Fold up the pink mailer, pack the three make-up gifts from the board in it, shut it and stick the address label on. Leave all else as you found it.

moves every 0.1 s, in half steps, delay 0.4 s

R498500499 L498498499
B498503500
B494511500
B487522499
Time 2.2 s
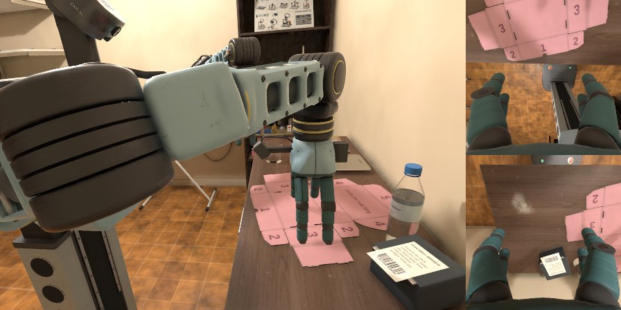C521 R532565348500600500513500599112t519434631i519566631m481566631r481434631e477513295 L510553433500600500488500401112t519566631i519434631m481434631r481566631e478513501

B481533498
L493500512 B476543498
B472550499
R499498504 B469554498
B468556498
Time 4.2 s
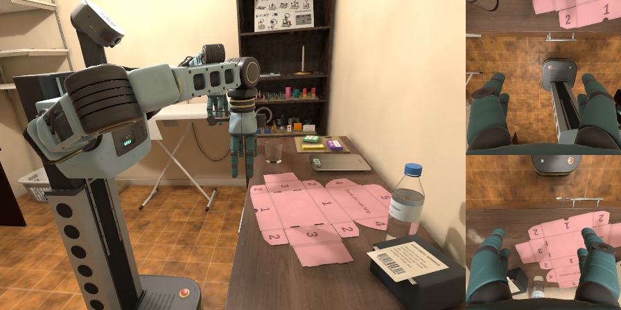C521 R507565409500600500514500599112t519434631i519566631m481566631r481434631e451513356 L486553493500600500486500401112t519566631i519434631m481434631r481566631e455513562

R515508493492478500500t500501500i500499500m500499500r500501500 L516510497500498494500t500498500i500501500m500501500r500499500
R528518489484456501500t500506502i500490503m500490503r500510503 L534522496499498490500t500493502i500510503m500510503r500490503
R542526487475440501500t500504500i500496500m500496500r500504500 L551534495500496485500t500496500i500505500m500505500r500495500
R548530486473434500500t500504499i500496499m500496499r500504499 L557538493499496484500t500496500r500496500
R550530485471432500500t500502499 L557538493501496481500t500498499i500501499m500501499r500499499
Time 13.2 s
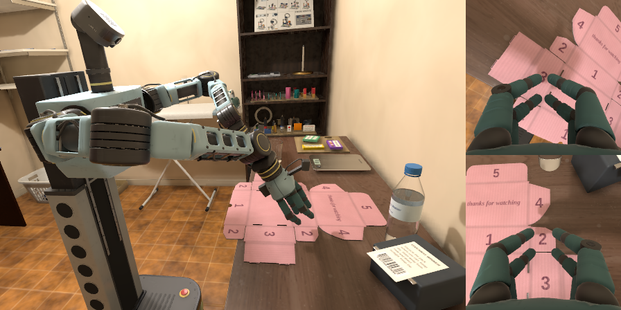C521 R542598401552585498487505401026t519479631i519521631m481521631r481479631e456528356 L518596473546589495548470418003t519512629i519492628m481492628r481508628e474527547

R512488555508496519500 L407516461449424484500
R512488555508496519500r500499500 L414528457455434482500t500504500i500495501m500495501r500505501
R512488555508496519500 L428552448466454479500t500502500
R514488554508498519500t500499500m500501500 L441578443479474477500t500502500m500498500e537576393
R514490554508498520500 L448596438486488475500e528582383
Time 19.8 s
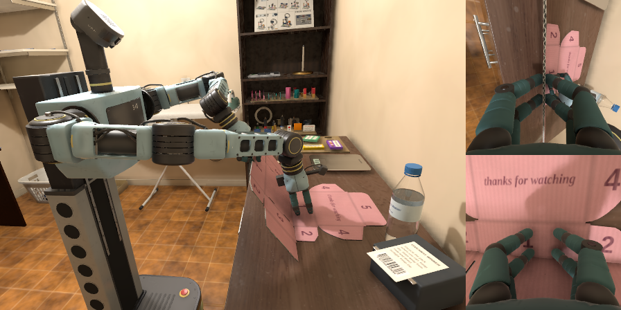C521 R549611425525596509490512401030t519477631i519523631m481521631r481477631e467543388 L514581450557582492581443489000t519508629i519494629m481494628r481508630e482528530

R460382443532516480500i500501500m500500499e451436356 L449606503498502486500
R465394433537520478500m500496498e439454366 L457608504498502486500
R481416422543522477500t500499500r500499500 L468606505498500486500i500516492m500515493
R503452407550528472500i500501500 L482578503499500490500
R520478394557530468500t500498500i500502500m500499499r500498500 L490544501
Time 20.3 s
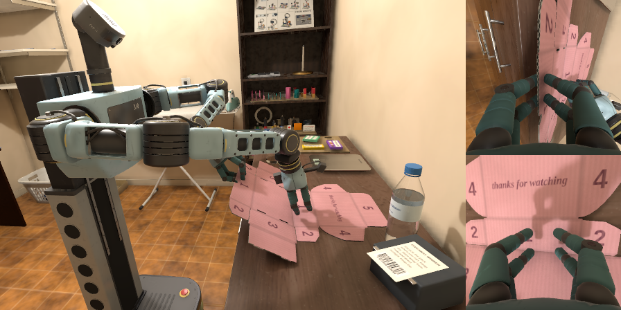C521 R546602420532593517486523404030t519477631i519523631m481529634r481477631e463535368 L502600452566575492574434490000t519507629i519492630m481492629r481507629e483538526

R530496384561532465500t500499500 Lt500493497i500517491m500517491r500485492
R533504381562534463500t500499500m500501500r500498500
R535506381562534463500t500499500m500501500
R534508385558534464500
R526506413542526473500
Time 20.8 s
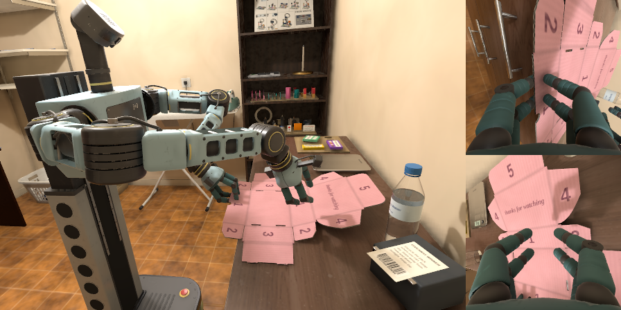C521 R546589404553576537478555419033t519475631i519524631m481524631r481476631e448537346 L497615452572568490568427491000t519507629i519491631m481491630r481507629e484546522

R515504445 L498506501
hold
R501498496503504497500
hold
hold
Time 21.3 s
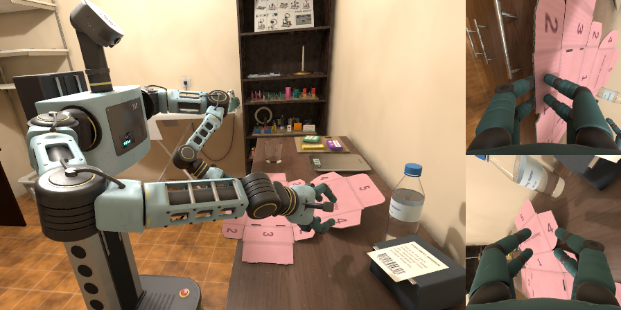C521 R552590383576545547481585451035t519474631i519525631m481525631r481474631e437551338 L497615452573568490567426491000t519508629i519491630m481491630r481508629e484546522

hold
Lt500493498i500518490m500517490r500485493
hold
hold
R499500504
